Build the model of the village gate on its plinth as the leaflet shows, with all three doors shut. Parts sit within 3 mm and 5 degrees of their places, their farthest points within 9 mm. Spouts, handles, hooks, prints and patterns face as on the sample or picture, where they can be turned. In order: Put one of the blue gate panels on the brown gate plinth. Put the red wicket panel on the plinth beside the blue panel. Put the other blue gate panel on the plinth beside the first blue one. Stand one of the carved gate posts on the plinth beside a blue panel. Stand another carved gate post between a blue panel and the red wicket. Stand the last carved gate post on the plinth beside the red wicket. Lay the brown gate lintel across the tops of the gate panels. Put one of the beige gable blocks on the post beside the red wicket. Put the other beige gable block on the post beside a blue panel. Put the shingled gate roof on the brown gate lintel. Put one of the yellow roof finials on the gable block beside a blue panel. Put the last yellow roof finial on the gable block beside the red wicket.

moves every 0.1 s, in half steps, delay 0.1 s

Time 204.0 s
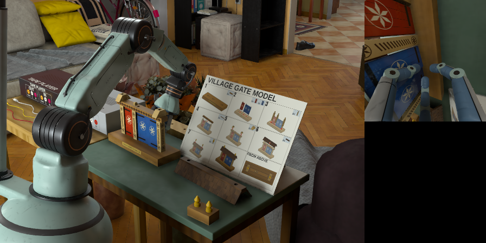C523 R475690677460588473591541497024t500480647i518509646m482510647e462589631

R496500493
hold
hold
hold
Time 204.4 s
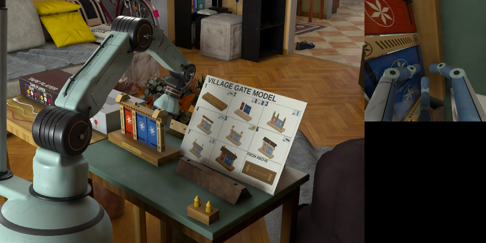C523 R474690676460588473591541497024t500480647i518509646m482510647e461588630

hold
hold
R509490511
R516476523500498500500
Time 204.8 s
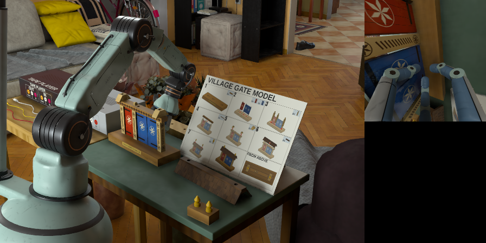C523 R475689678460588473591541497024t500480647i518509646m482510647e462588631

R520456523505482501500
R523434519514462504500
R527414515518440508500
R529404511521426509500
